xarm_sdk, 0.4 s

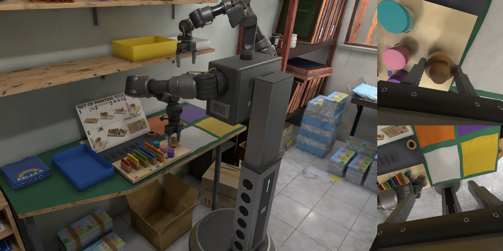R 457 6 490, 0 0 -100, 0 -100 0, 110. L 370 178 63, 0 1 -100, 3 -100 -1, 57. Base. Camera -699 1100 895, 64 -62 -46, -69 -72 2
right.set_servo_cartesian([457.0, 6.3, 489.8, 180.0, 0.0, 0.0])
right.set_gripper_position(850)
left.set_servo_cartesian([370.4, 177.9, 62.9, -179.6, 0.1, 1.6])
left.set_gripper_position(441)
base.move(0.0, 0.0, 0.0)

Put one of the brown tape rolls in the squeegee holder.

left.set_servo_cartesian([370.4, 178.1, 51.7, -179.6, 0.0, 1.6])
left.set_gripper_position(396)
